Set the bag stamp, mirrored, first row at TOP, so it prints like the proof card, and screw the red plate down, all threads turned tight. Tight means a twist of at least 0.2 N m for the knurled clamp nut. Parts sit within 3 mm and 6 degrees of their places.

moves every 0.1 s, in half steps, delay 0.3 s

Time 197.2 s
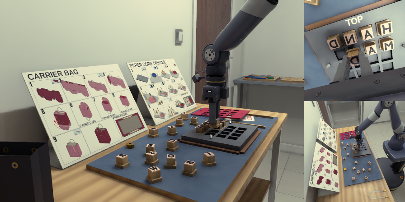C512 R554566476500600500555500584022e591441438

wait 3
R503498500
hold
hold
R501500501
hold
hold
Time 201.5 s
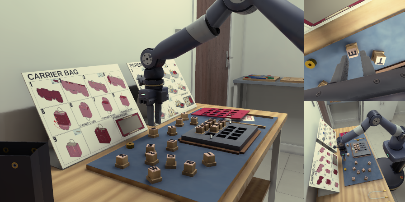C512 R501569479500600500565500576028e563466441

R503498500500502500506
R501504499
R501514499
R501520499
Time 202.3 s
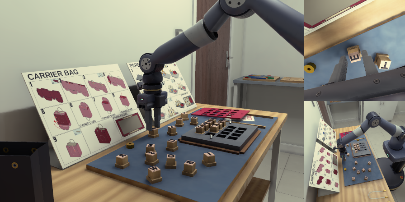C512 R500573479500600500566500575034e561468442

hold
hold
R501498499500500500466
hold
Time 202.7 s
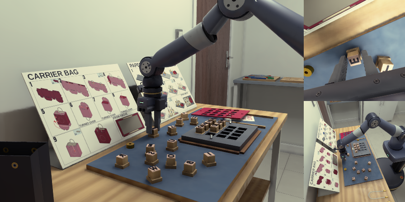C512 R500575479500600500566500575034e561470443

hold
hold
hold
R511488497500490500500
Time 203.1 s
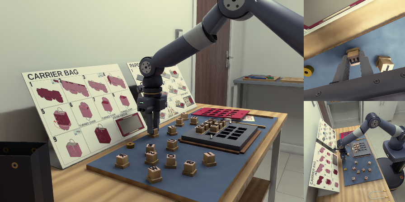C512 R500575479500600500566500575022e561470442

R525472494500476500500
R552448489500452500500
R577430483500426500500
R593438478499410501500
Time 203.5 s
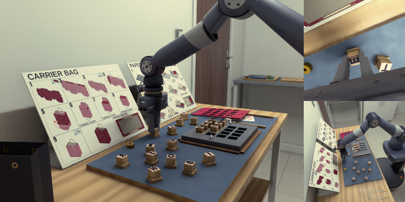C512 R501575478500600500563500577022e561469442

R597462477497404500500
R600482477499402499500
R599494478500402500500
R597498477500402500500
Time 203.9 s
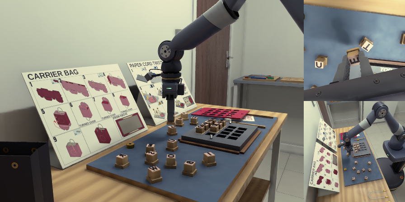C512 R519562474499600500508500600022e573453438

R593498478500406500500
R573508482500426500500
R551518488500450500500
R525528494499474499500
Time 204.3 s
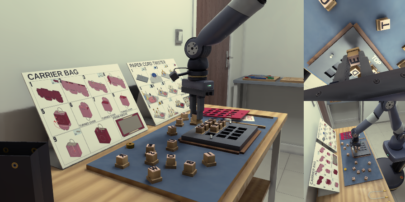C512 R540560470499600500439500579022e586442434

R510532498499490499500
R503524500
R500510500
hold
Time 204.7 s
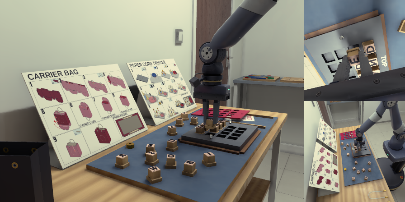C512 R549565467500600499417500556022e590440433

hold
hold
R501502501501500501500
R501506501
R503510500501500501500
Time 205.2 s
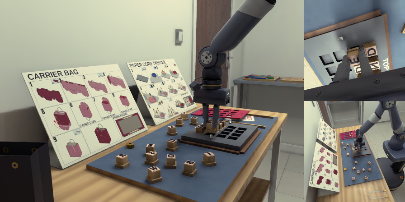C512 R549567467500600499417500555022e588441435

R503510500
R503510500
R501510499
R501510499
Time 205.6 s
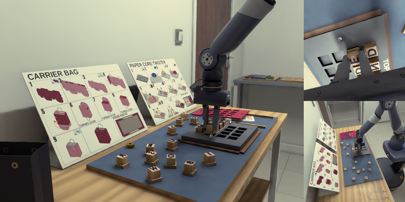C512 R549569467499600500417499555022e588442435

R500510500
R501508501
hold
hold
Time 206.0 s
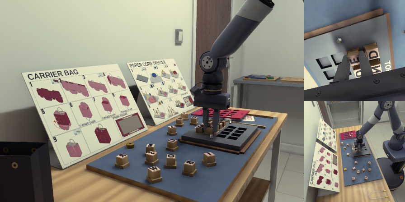C512 R549572467499600500417499555022e587443436

R501498499500500500510
R501498499500500500506
hold
hold
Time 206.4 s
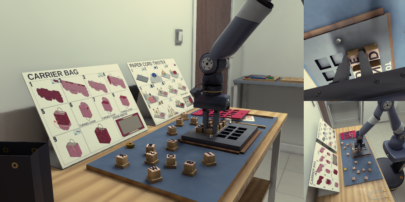C512 R549572468499600500417499555022e586443437

hold
R500490497500502500500
R497474494500506500500
R484466476500522500500
R465466450500542500500
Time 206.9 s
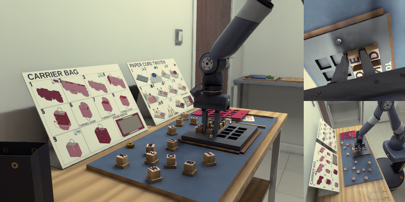C512 R549572467499600500417499555028e586443437

R448476425500562500500
R436488408500578500500
R429498401500586500500
R426500398500590500500
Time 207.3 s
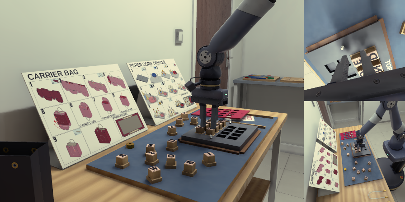C512 R545566462499600501428499569028e587440431

R426500395500590500500
R427500397499588501500
R427500397499590501500
R427498397499590501500
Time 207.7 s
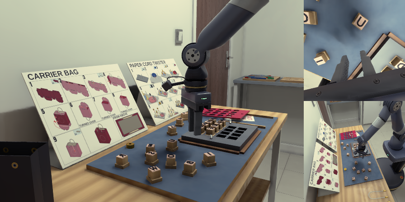C512 R530565440500600501482499598028e580441420

R429502401499586501500
R432506404500584500500
R445514422500568500500
R462524447499546501500
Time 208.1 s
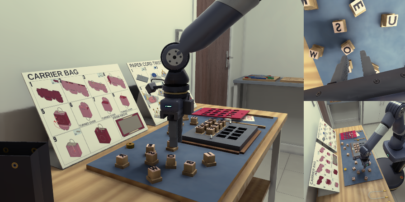C512 R513565417500600501547499588028e572445409

R481522473499526501500
R494510492
R500500500499502501500
hold
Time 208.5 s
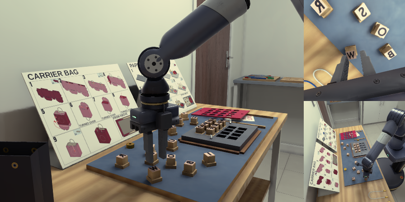C512 R501568400501600501584499555028e563452401

hold
hold
R504508501500500500506
R504516501
